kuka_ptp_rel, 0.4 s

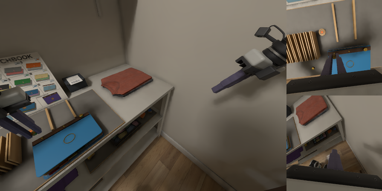R joints 110 79 -88 106 -72 85 -154, 457 -343 186, 31 33 -89, 10 -94 -31, 0. L joints 58 78 -39 118 94 -110 78, 359 387 103, 0 0 -100, 66 -75 0, 16. Torso joints 279. Base. Camera 154 -6 437, 75 -5 -66, -7 -100 0

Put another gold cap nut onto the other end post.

R: GRIP(0.2)
L: PTP_REL {A1 -3.76, A2 1.37, A3 -1.64, A4 1.07, A5 -2.19, A6 4.95, A7 -0.58}
L: GRIP(0.0)
